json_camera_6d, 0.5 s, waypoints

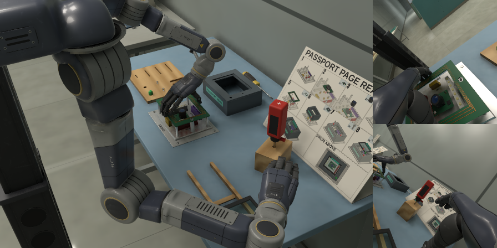R 208 151 956, 26 21 94, 21 -97 16, 96, tips 15 -12 123, 21 106 124, 4 106 125, -13 107 122, -28 104 102. L -18 -60 1418, -1 79 61, 90 -26 34, 96, tips 14 24 117, 21 -118 117, 5 -119 119, -12 -118 115, -29 -108 100. Base. Camera 845, -6 -81 -59
{"right": {"position": [0.208, 0.151, 0.956], "rotation": [-0.942, -0.154, 0.297, 0.208, -0.965, 0.158], "gripper": 0.096, "thumb": [0.015, -0.012, 0.123], "index": [0.021, 0.106, 0.124], "middle": [0.004, 0.106, 0.125], "ring": [-0.013, 0.107, 0.122], "little": [-0.028, 0.104, 0.102]}, "left": {"position": [-0.018, -0.060, 1.418], "rotation": [-0.427, -0.555, 0.714, 0.904, -0.255, 0.342], "gripper": 0.096, "thumb": [0.014, 0.024, 0.117], "index": [0.021, -0.118, 0.117], "middle": [0.005, -0.119, 0.119], "ring": [-0.012, -0.118, 0.115], "little": [-0.029, -0.108, 0.100]}, "base": [0.000, 0.000, 0.000]}

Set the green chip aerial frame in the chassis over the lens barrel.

{"right": {"position": [0.208, 0.152, 0.956], "rotation": [-0.942, -0.153, 0.298, 0.208, -0.965, 0.159], "gripper": 0.096, "thumb": [0.015, -0.012, 0.123], "index": [0.021, 0.106, 0.124], "middle": [0.004, 0.106, 0.125], "ring": [-0.013, 0.107, 0.122], "little": [-0.028, 0.104, 0.102]}, "left": {"position": [-0.018, -0.059, 1.417], "rotation": [-0.427, -0.556, 0.713, 0.904, -0.255, 0.342], "gripper": 0.096, "thumb": [0.012, 0.017, 0.119], "index": [0.020, -0.100, 0.124], "middle": [0.005, -0.109, 0.121], "ring": [-0.012, -0.111, 0.118], "little": [-0.029, -0.108, 0.100]}, "base": [0.000, 0.000, 0.000]}
